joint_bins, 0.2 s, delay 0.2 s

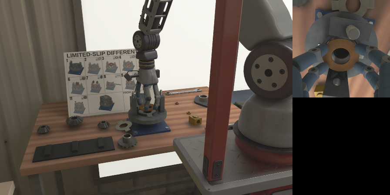R joints -24 36 117 0 27 13, 668 203 98, 0 0 -100, 98 20 0, 44, tips 19 -29 147, 18 31 147, -18 32 147, -18 -33 147. Torso joints 515. Base. Camera -237 421 496, 90 -21 -37, -24 -97 -2

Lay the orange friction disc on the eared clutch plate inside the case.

128 130 127 131 127 125 60 128 128 128 128 128 128 128 128 128 128 128 128 128 128 128 128
